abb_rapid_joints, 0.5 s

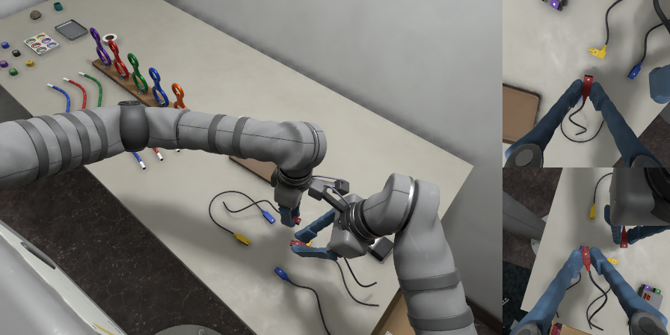R joints 37 41 -38 115 -137 119 87, 417 -129 894, -16 46 -87, 94 33 0, 13. L joints 59 7 -72 88 100 -120 34, 486 -63 833, 1 -5 -100, -98 -17 0, 13. Camera 134 -207 1525, 48 35 -81, 60 -80 1
T_ROB_R: MoveAbsJ [36.8,40.5,-38.3,114.7,-137.2,118.8,86.5], vmax, fine, tool0;
T_ROB_R: g_MoveTo 12.6;
T_ROB_L: MoveAbsJ [59.4,7.2,-72.3,88.0,99.9,-120.4,34.1], vmax, fine, tool0;
T_ROB_L: g_MoveTo 12.8;

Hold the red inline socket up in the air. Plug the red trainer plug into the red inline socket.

T_ROB_R: MoveAbsJ [42.8,35.5,-38.4,102.8,-140.2,118.1,88.9], vmax, fine, tool0;
T_ROB_R: g_MoveTo 6.6;
T_ROB_L: MoveAbsJ [67.2,6.7,-72.6,89.9,110.6,-124.8,40.6], vmax, fine, tool0;
T_ROB_L: g_MoveTo 0.0;
